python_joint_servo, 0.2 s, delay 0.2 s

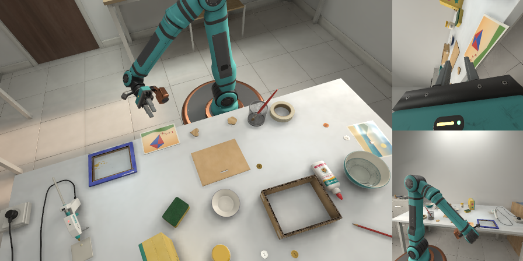R joints 83 1 133 68 95 103, 317 -380 87, 87 44 -20, 7 -52 -85, 31. Base. Camera 998 -122 890, -56 -5 -82, 5 99 -10
arm.servo_j([1.443, 0.016, 2.327, 1.188, 1.662, 1.796])
arm.gripper.move(0.031)
base.move(0.000, 0.000, 0.000)

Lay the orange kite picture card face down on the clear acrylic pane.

arm.servo_j([1.506, 0.046, 2.424, 1.367, 1.686, 2.120])
